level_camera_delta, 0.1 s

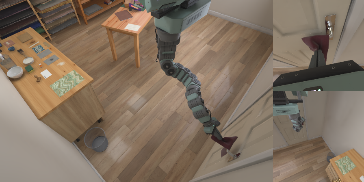R 517 1051 339, 61 68 -41, -56 0 -83, 2. Base. Camera 2069, -4 81 58, 100 5 0

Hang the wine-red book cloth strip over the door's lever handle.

R506523494497502496498 B500500500
